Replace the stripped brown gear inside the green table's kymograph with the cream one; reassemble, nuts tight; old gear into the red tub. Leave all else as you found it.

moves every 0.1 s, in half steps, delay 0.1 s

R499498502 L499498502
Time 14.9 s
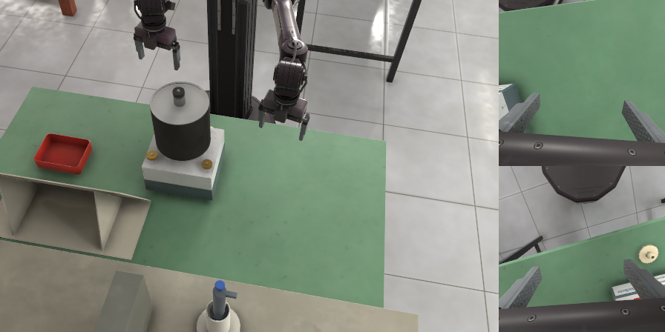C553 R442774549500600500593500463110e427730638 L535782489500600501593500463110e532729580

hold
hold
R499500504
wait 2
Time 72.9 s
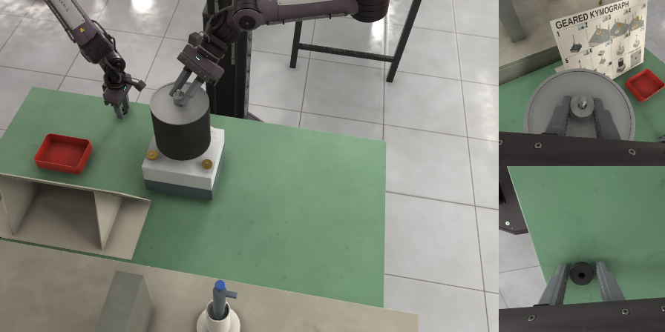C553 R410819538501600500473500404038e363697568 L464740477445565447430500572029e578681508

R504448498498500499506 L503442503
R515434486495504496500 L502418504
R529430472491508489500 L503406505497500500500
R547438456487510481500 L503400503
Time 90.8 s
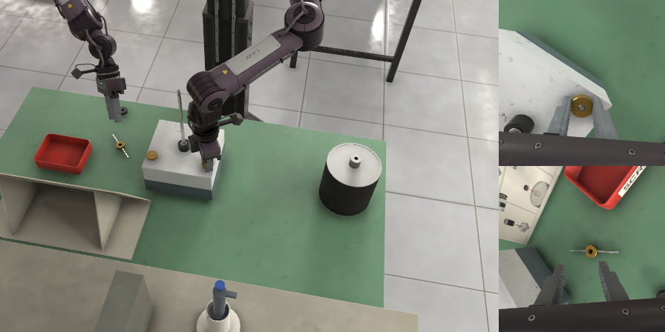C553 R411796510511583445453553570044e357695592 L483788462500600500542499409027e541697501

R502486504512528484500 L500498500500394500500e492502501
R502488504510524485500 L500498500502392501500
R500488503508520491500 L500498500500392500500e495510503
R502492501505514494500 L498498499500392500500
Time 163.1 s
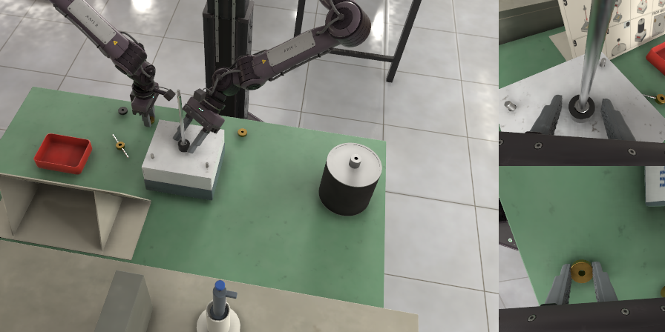C553 R432818528500600500473500404032e378700545 L465786477445564446430500571052e569699507

hold
L500498503500500500462
hold
hold
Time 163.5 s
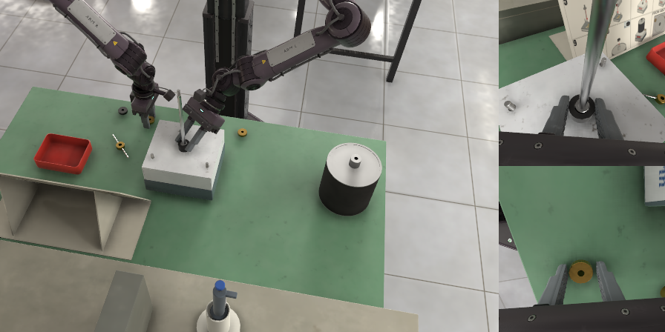C553 R432818528500600500473500404038e378700545 L465787477445564446430500571033e569699507

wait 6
R503500503
hold
hold
hold
R502472501 L502472501
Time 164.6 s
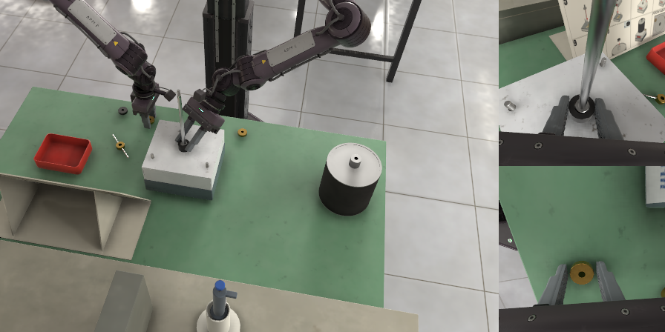C553 R433818528500600500473500404038e378700545 L465787477445564446430500571033e569699507

R502444501 L502442501
R500428500 L499416502
R500426503 L502404504
R500440503 L502400501
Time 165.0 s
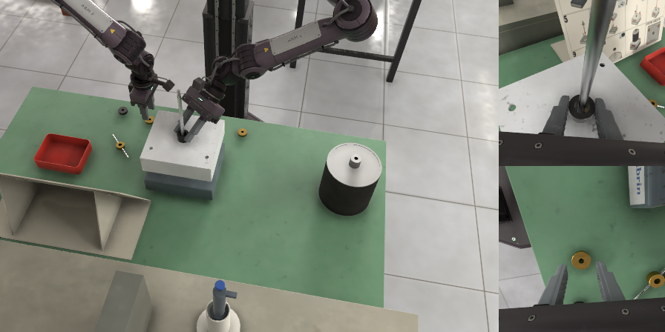C553 R433806528500600500473500404038e375694546 L465774477445565446430500571033e573694507

R500462503 L500402500e513456503
R500482503 L500402500e510450501
R500494500 L500400500
L502400501
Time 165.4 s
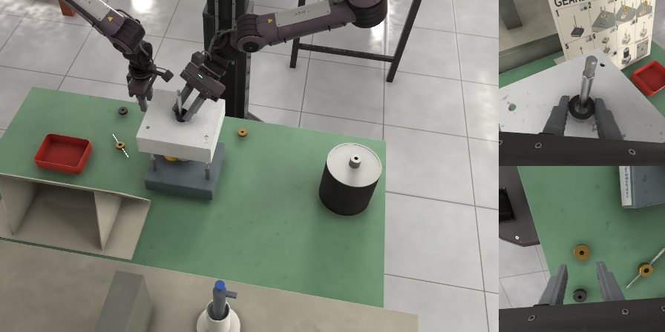C553 R433799528500600500473500404038e373690548 L465752477445564446430500571033e577684508

L502402501
L502402501
L499400502498500499500
L499400502
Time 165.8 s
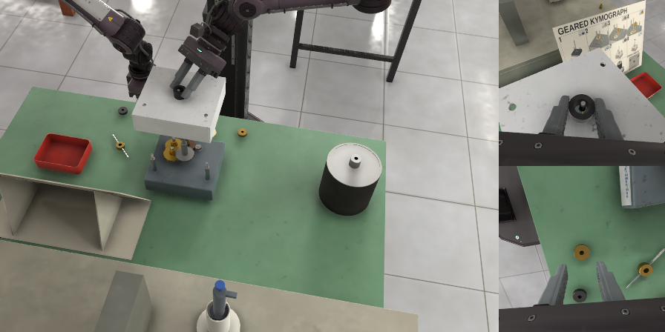C553 R433799528500600500473500404038e373690548 L466731477445564447430500571033e578675509

L499400502e493448505
L500400500499498502500e493448508
L507404501e502456513
L533424499499498502500e526474525
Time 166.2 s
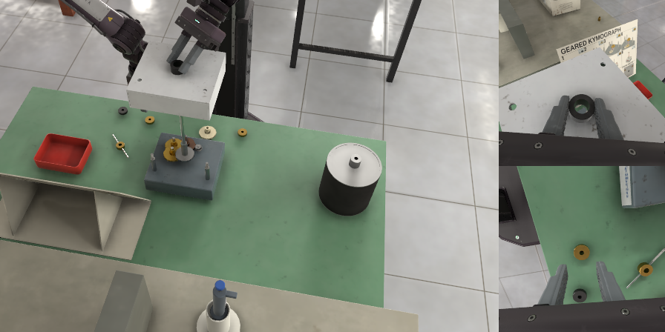C553 R433799528500600500473500404038e373690548 L466710477446565446429500571033e577663510

L565446495499496502500e552492540
L592472492499494502500
L604494490499492502500
L601520490499492502500
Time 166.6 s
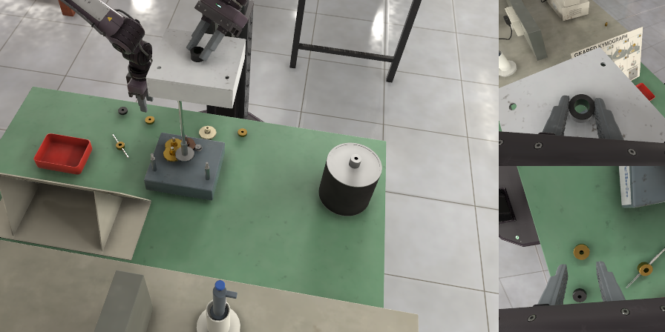C553 R432799528500600500473500404038e373690548 L481701475448564444427500568033e588661519

L593540491500492500500
L572562494500492500500
L554580496500492500500
L542592497500492500500
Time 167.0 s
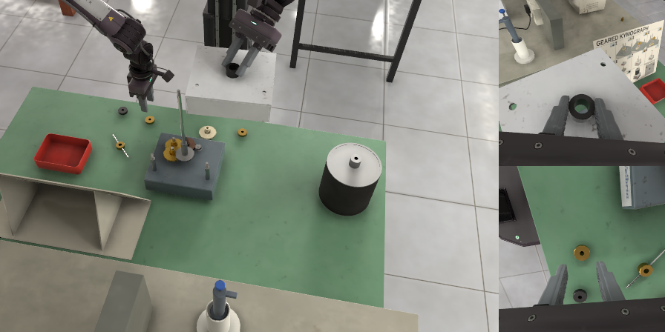C553 R433799528500600500473500404038e373690548 L501715472451564441423500563033e606674536

L535596499500494500500
L533596499500494500500
L535594499500492500500
L534596500499492502500
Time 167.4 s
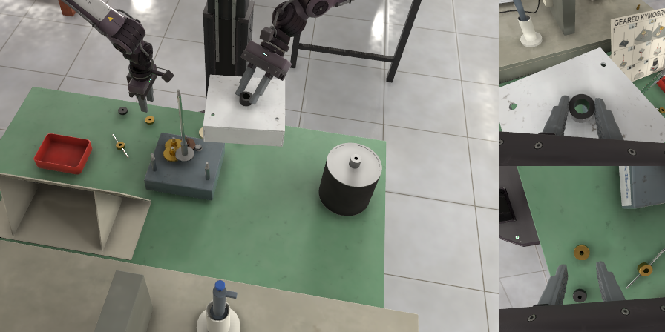C553 R433799528500600500473500404038e373690548 L509738471455564438419500559033e610681544

L533596499499494502500
L534596498500494500500
L532596496500494500500e495514488
L531596498499494502500e491514479
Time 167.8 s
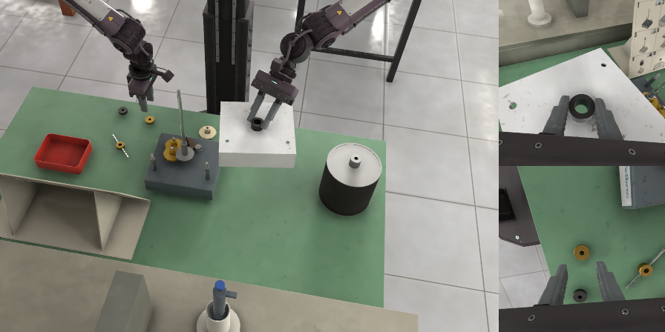C553 R433799528500600500473500404038e373690548 L517757470458564436416500555033e611684546

L531594498499494502500
L531596501500494500500
L530594499500494500500
L523590498499494502500
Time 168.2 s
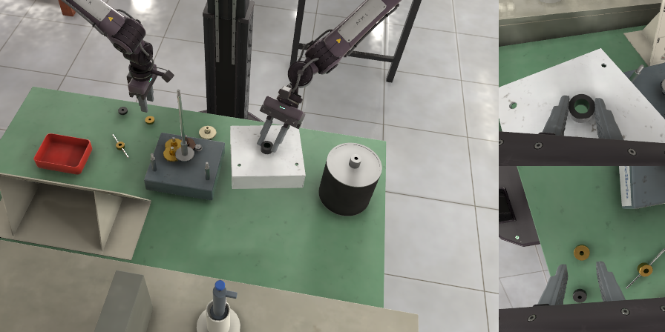C553 R433799528500600500473500404038e373690548 L525780469461564434414500551033e608688542

L516584500
L506568502502498501500
L499550502
L497532503
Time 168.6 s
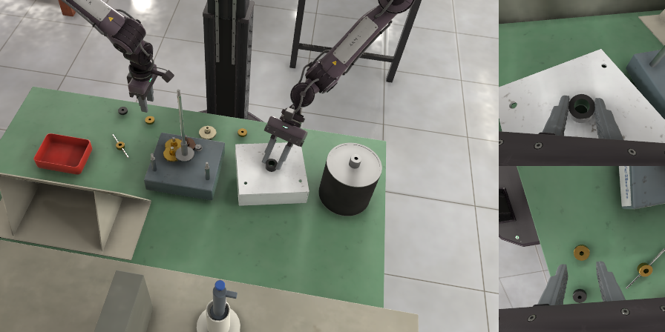C553 R433799528500600500473500404038e373690548 L528798468463564433412500548033e603696535

L497518503e486510483
L497506503
hold
hold
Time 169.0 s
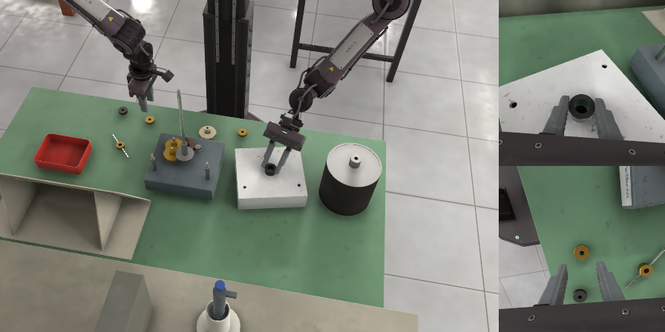C553 R433799528500600500473500404038e373690548 L528802468463564433412500548033e600699532

hold
L499502502500502500519
hold
L500504503
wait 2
L499500502500500500500
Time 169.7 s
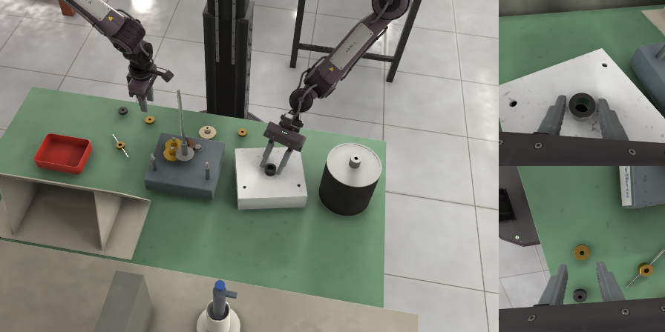C553 R433799528500600500473500404038e373690548 L528802468463564433413500549048e600699532

hold
hold
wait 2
L499496502
hold
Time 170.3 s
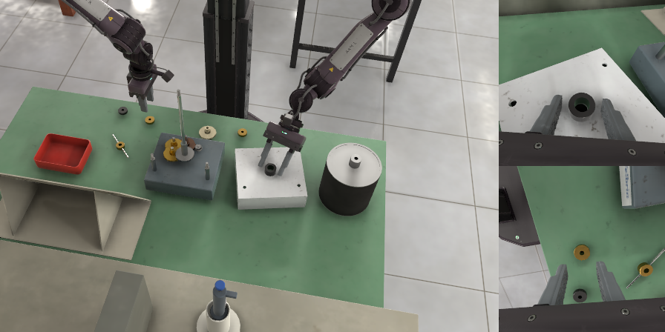C553 R433799528500600500473500404038e373690548 L528802469463564433413500549052e600699532

L499498502
hold
hold
L507482519
L511464536500500500484
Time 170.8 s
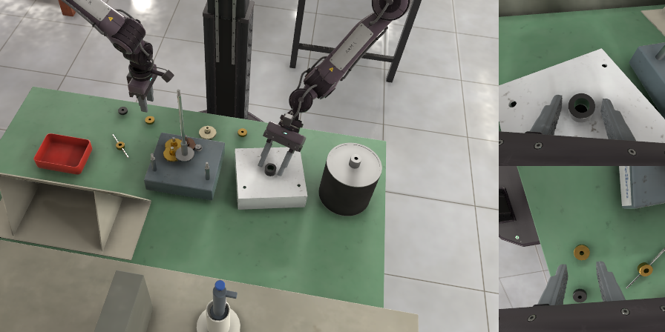C553 R433799528500600500473500404038e373690548 L528801470463564433413500549052e601698533

L490452545500504500500
L458448545500510500500
L426454531500512500500
L405464518500514500500
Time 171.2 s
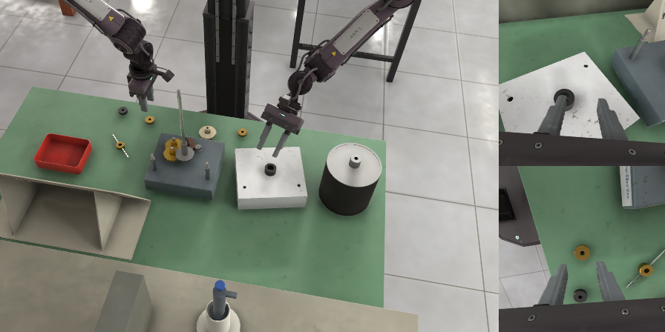C553 R433799528500600500473500404038e373690548 L523791478460564435415500552036e605695538

L396470516500514500500
L396470516500514500500e462512449
L398470517500516500500
L399468518500516500500
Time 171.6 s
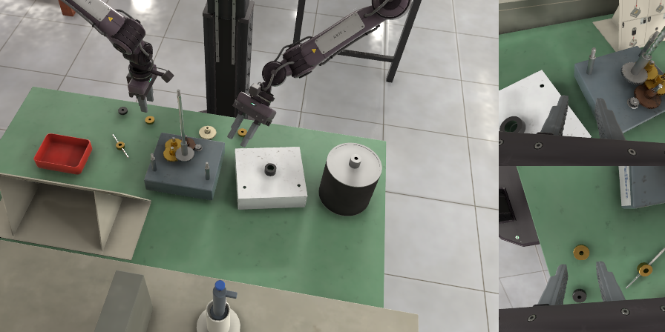C553 R433799528500600500473500404038e373690548 L500785481453564440421500562036e599697530

L399468518500514500500
L399472516500514500500
L410484503500512500500
L426496491500508500500e442510457
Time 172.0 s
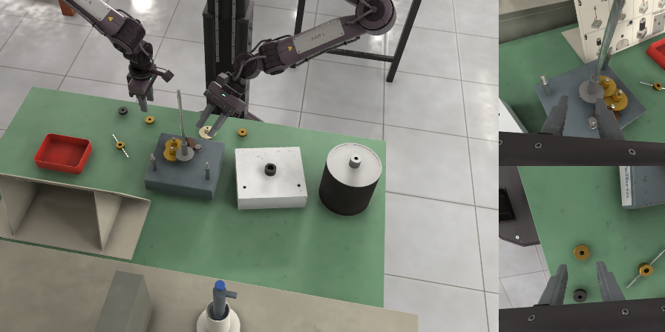C553 R433799528500600500473500404038e373690548 L477779485446564445429500570036e588701519

L451506486500504500500
L474510488
L490506494
hold
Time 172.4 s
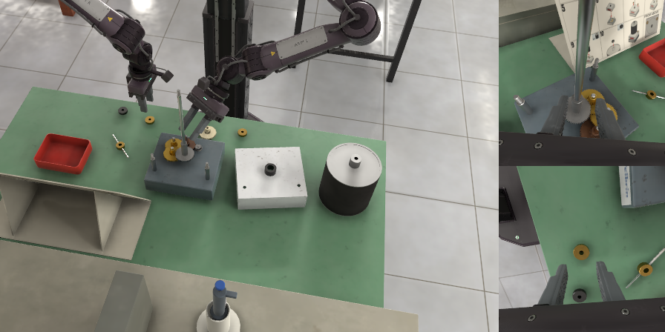C553 R432799528500600500473500404038e373690548 L468780481445564447430500572036e578703513

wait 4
L502500501
hold
hold
L502498501
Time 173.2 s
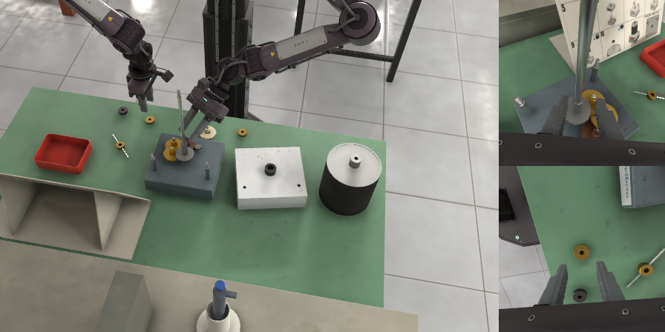C553 R433799528500600500473500404038e373690548 L468781481445564447430500572036e578703513

hold
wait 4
L500510494
L496522486
L492528485
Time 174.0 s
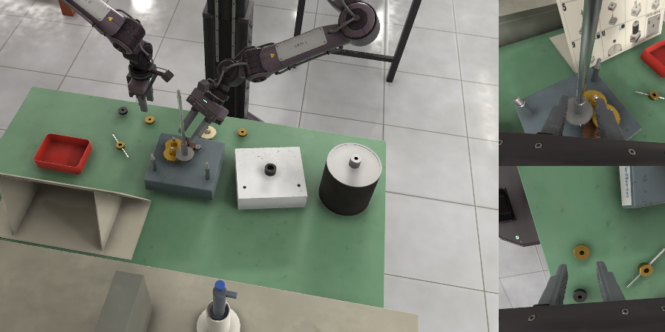C553 R433799528500600500473500404038e373690548 L467783479445564447430500572036e577704512

L489526488
L491518492
L495512496
L498506499
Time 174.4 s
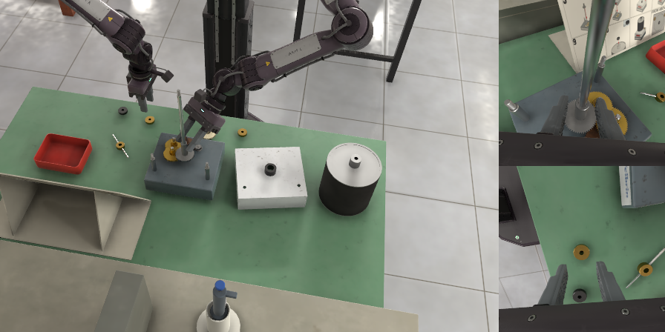C553 R432799528500600500473500404038e373690548 L465788477445564447430500572036e573707512

hold
hold
L500498503500500500464
hold
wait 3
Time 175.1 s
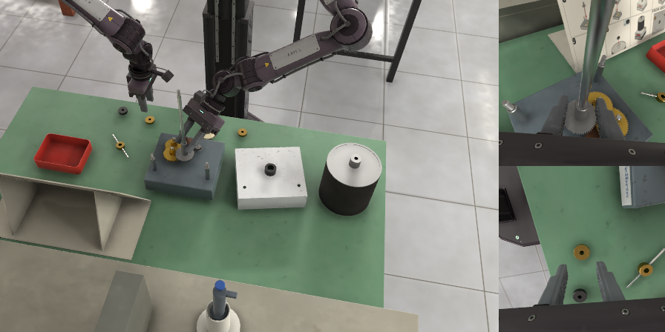C553 R433799528500600500473500404038e373690548 L465788477445564447430500572036e573707511

hold
hold
hold
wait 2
R508494488494506495492 L502474501
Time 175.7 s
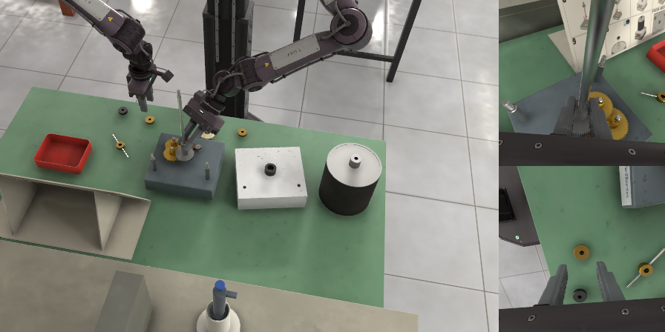C553 R433799528500600500473500404038e373690548 L465788477445564447430500572017e573707511

R514490472486512488500 L502446501
R519486463482514481500 L500422503
R521484457480516477500 L500410503
R522484453481518476500 L502404501
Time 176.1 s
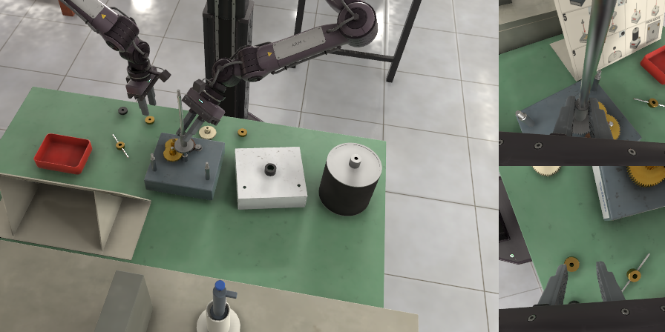C553 R436797521510599489464494407037e370689552 L465775477445564447430500572017e576703512

R522482453481518476500 L502406501e514454493
R522482453483518474500 L502408501e507456492
R524482452481518473500 L503406503
R524480452482518471500 L503406503
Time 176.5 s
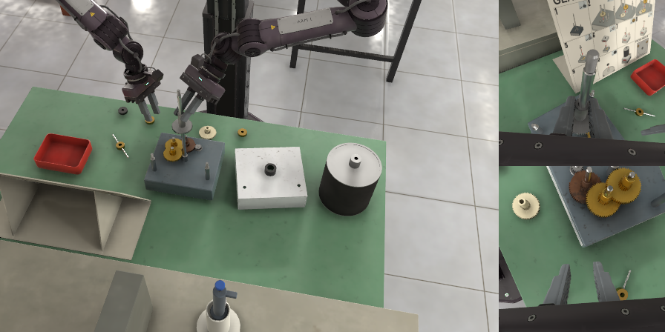C553 R440793510526593473450489414030e365690559 L465754477445564447430500572017e580693511

R522480456484516473500 L503408503
R524480454484516473500 L503406503498502499500
R524480454485514471500 L503406503
R522480453487514470500 L503408503e489450491
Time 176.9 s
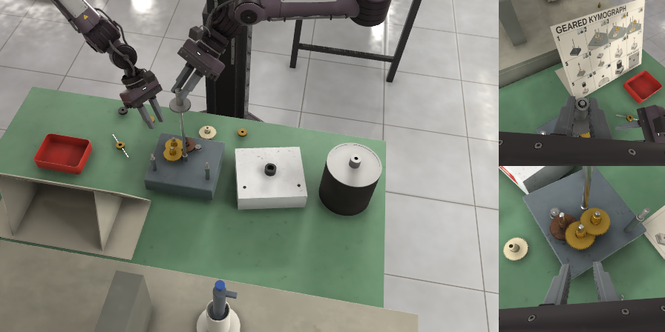C553 R445789499540582458437491423030e363693565 L465733477445564447431500572017e580684510

R525480453487514470500e504516498 L506408502e491448492
R529488451488512474500e513518482 L511408502e497454500
R534498452490508478500 L524416500e512464510
R530506462493504486500 L556448496e549488535
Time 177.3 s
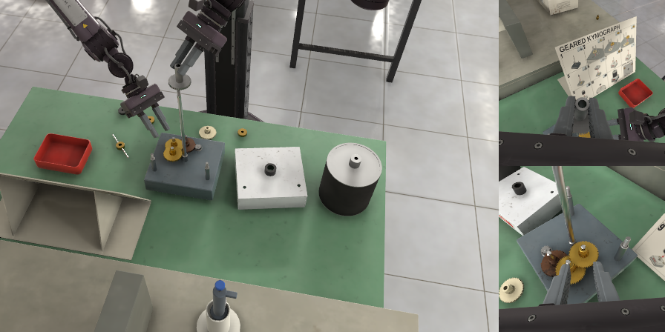C553 R450786488551567447429498430030e364697564 L467713477445564447431500572017e579673509

R524510478 L589478492e579504561
R515506492 L604494493
L607496495
L605498496500500500500
